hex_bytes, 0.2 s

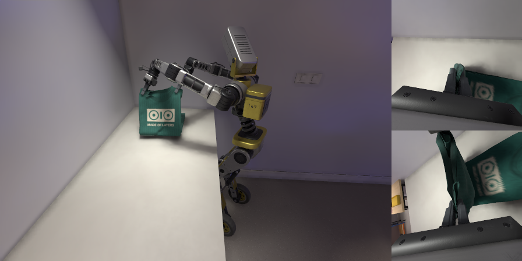R -118 394 1187, -48 80 -37, 4 44 90, 7. L -337 410 1186, -47 80 -37, 4 44 90, 7. Base. Camera 685, 1 50 87, 100 -2 0

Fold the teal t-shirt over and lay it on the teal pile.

8008157FF800800800F247FB80F80580B809802F44800800800
